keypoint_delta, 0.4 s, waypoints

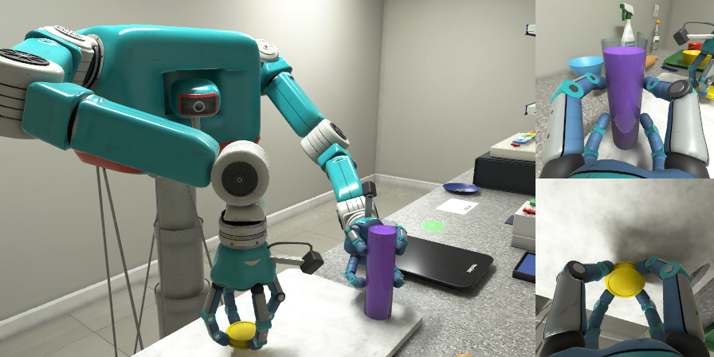R -32 339 525, 0 100 0, -87 0 -50, 42, tips 0 -27 123, 27 0 122, 0 29 122, -28 0 122. L 166 296 626, -4 3 -100, -72 -70 1, 59, tips 0 36 124, 37 0 123, 0 -36 123, -37 0 123. Camera 385, 0 25 97, 100 1 0

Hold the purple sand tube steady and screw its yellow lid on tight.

R514431505474500506524499494t500526486i466500479m500464479r536500479 L500500500516516500485485500t500472488i462500481m500537482r538500482
